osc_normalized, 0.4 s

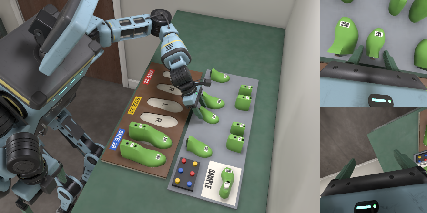R 401 -372 298, 0 0 -100, 0 100 0, 110. L 581 321 42, 50 9 -86, 17 -99 0, 58. Base. Camera 851 -580 1099, -31 59 -74, 88 47 0

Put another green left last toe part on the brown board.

[0.000, 0.000, 0.000, 0.000, 0.000, 0.000, -1.00, 0.001, -0.002, -0.036, 0.000, 0.000, 0.000, -0.06, 0.000, 0.000, 0.000]
